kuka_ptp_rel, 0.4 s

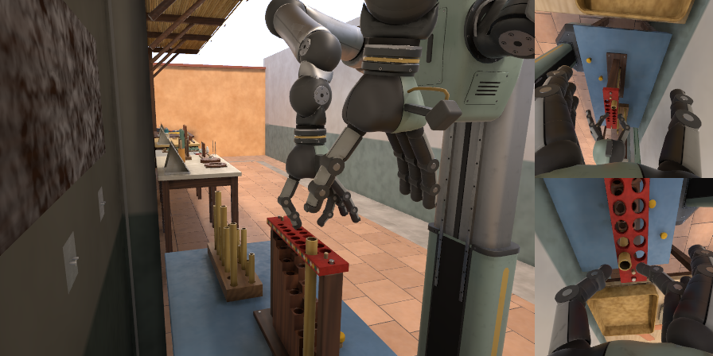R joints 103 -12 -116 86 -61 15 10, 448 128 355, -1 1 -100, -100 3 1, 32, tips 0 -26 145, 23 87 140, 0 24 147, -23 88 140. L joints 127 64 -130 110 -73 20 -47, 475 357 461, -1 -17 -99, 100 -1 -1, 126, tips 0 76 145, 23 -74 147, 0 -74 147, -23 -74 147. Torso joints 929. Base. Camera 728 721 567, -30 -93 -20, -95 31 0

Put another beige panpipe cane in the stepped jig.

R: PTP_REL {A1 -0.01, A2 12.34, A3 0.38, A4 10.97, A5 -1.06, A6 -5.05, A7 9.18}
R: GRIP(39.9)
R: SET_index({index_x 0.0, index_y 7.1, index_z -5.9})
R: SET_ring({ring_x 0.0, ring_y 7.2, ring_z -5.7})
L: PTP_REL {A1 -0.15, A2 0.10, A3 -0.08, A4 0.02, A5 0.16, A6 -0.16, A7 -0.07}
SET_torso({t1 1.6})
